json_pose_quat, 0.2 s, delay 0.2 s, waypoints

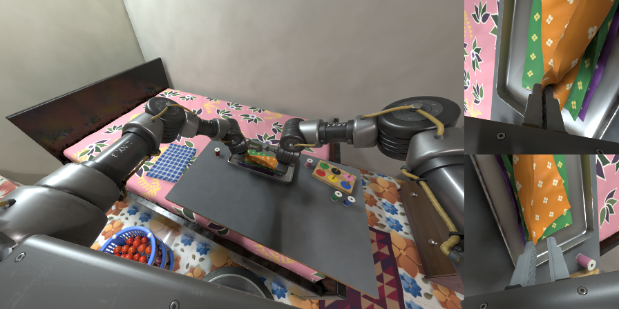R 627 -111 831, 46 -9 -88, 87 -17 47, 16. L 709 69 792, 58 -12 -81, -79 17 -59, 2. Base. Head 12 47. Camera 128 17 1395, 67 15 -73, 21 -98 0
{"right": {"position": [0.627, -0.111, 0.831], "rotation": [0.186, 0.750, 0.615, 0.154], "gripper": 0.016}, "left": {"position": [0.709, 0.069, 0.792], "rotation": [0.197, -0.599, 0.738, -0.240], "gripper": 0.002}, "base": [0.000, 0.000, 0.000], "head": [0.214, 0.818]}

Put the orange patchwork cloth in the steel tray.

{"right": {"position": [0.627, -0.111, 0.830]}, "left": {"rotation": [0.198, -0.599, 0.737, -0.241], "gripper": 0.000}}
